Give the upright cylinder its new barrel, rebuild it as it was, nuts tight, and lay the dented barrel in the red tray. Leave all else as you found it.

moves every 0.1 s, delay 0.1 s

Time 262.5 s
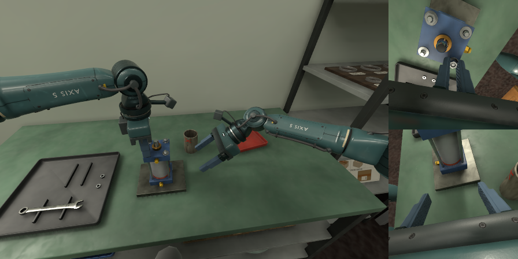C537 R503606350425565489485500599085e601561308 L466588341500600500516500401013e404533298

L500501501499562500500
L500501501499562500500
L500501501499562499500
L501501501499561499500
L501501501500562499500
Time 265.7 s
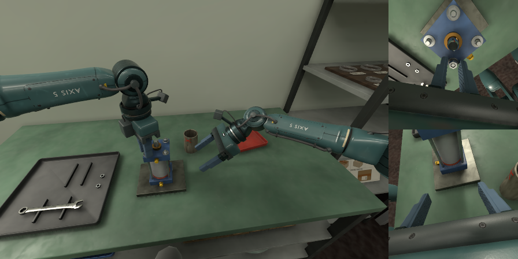C537 R503606350425565488485500599085e601561308 L466588341500600500572500431021e404532298

L500499500500438500500
L500499500500438500500
L500501500501438500500
L500500500501439501500
L500499500501438501500e502492499
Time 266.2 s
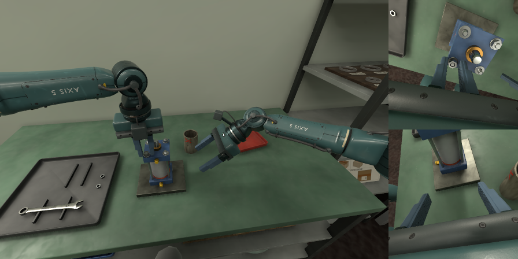C537 R503607350425565489485500599085e601561308 L466589341500600500597500525021e404530298

L500500500500438500500
L500500500500437500500
L500500500501441500500
L501499500501463501500
L500500500500486500500
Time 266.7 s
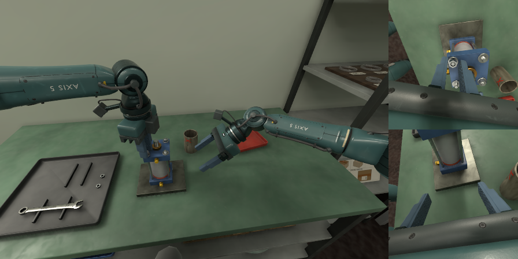C537 R503606350425565488485500599085e601561308 L466588341500600501514499599021e405527297

hold
hold
L500500500500517500489
L500500500500535500500
L500500500499550500500e501501501
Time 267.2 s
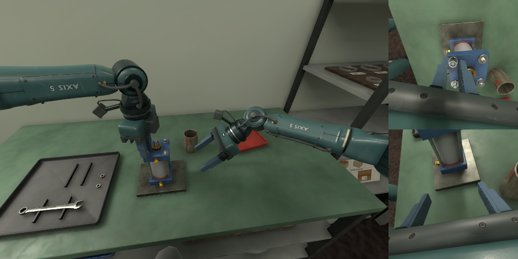C537 R503606350425565489485500599085e601561308 L466588341500600500525500597015e405527297

L500500501499557500500
L501500501499561500500
L501500501500562499500
L501500501500563499500
L501500501500563499500
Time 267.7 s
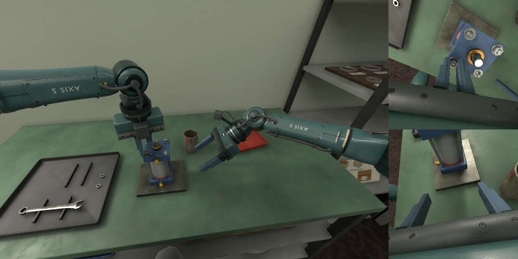C537 R503606350425565489485500599085e601561308 L466588341500600500596500527013e405529298

L501500501499562499500
L501500501499562499500
L501500501500562499500
L501500501500561499500
L501500501499562499500e501502501
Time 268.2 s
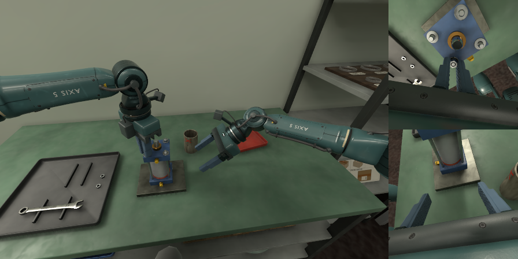C537 R503606350425565488485500599085e601561308 L465588341500600500566500425013e404533298

L502500501499562499500
L502500501500562499500
L502500501500563499500
L502500500499562499500
L502500500499562499500
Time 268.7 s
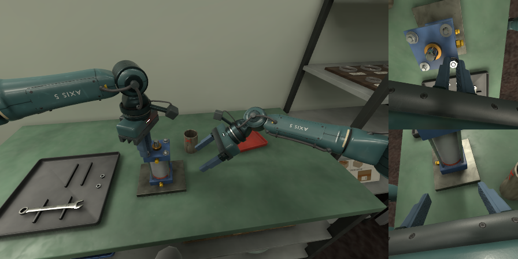C537 R503606350425565489485500599085e601561308 L465588341499600500461500408013e404535298

L502500500499563499500
L502500500499563499500
L502500500499563499500e500501500
L502500500499562499500
L502500500499562499500
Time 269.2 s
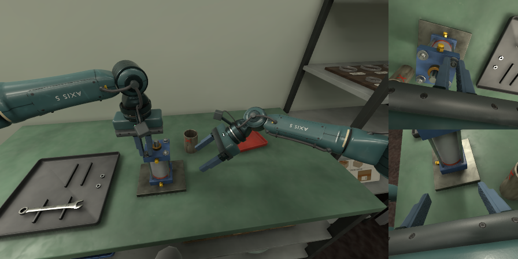C537 R503606350425565488485500599085e601561308 L465588341500600500400500495013e404536299

L501500500499558499500
L501500500500537499500
L501500500500514500500
L501500500500503500500
hold
